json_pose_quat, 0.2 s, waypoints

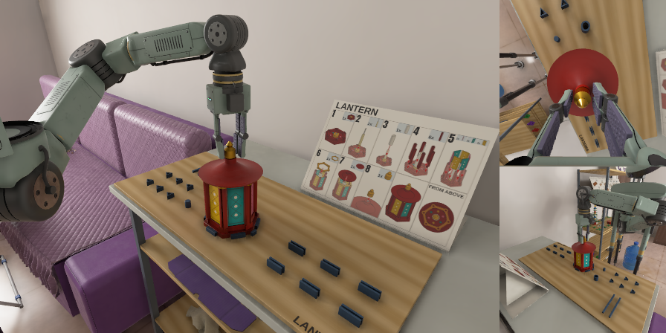R 608 -152 217, 0 0 -100, 92 -40 0, 34. Base. Camera 147 -607 480, 69 59 -43, 65 -76 0
{"arm": {"position": [0.608, -0.152, 0.217], "rotation": [0.000, -0.837, -0.547, -0.001], "gripper": 0.034}, "base": [0.000, 0.000, 0.000]}

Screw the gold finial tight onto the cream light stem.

{"arm": {"gripper": 0.015}}
